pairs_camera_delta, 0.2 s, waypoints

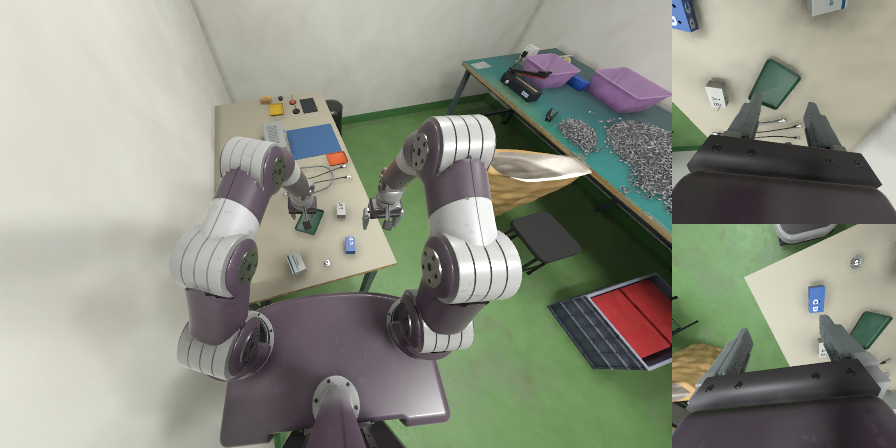R 153 -1 785, 0 52 85, -100 8 -5, 94. L -125 -34 864, -10 32 94, -99 1 -11, 60. Camera 896, 0 -52 -85

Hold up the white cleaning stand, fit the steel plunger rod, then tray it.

R: position x=+0 y=+0 z=+0 | L: position x=+38 y=-6 z=+36 rotation rx=+5.4 ry=+0.9 rz=+0.6
